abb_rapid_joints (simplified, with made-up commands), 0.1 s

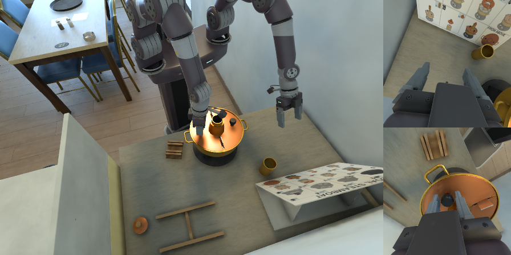R joints -7 19 35 101 0 25 136, 406 -149 193, 0 0 -100, -78 63 0, 40. L joints 4 27 48 73 58 6 -66, 581 211 178, 50 -5 -87, -9 -100 0, 84. Torso joints 789. Base. Camera 795 -389 877, -50 26 -83, 52 85 -5
T_ROB_R: MoveAbsJ [-6.7,19.0,35.1,100.7,-0.2,25.4,135.9], v10, fine, tool0;
T_ROB_R: g_MoveTo 39.6;
T_ROB_L: MoveAbsJ [4.5,26.9,47.5,72.9,57.8,5.7,-66.0], v10, fine, tool0;
T_ROB_L: g_MoveTo 83.8;
Set_torso [788.6];
Set_base [0.0,0.0,0.0];

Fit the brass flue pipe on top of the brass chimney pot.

T_ROB_R: MoveAbsJ [-5.9,15.9,34.5,102.5,2.0,25.9,132.5], v150, fine, tool0;
T_ROB_L: MoveAbsJ [2.8,29.9,45.5,71.5,56.4,6.7,-65.9], v150, fine, tool0;
Set_base [0.1,0.1,0.0];
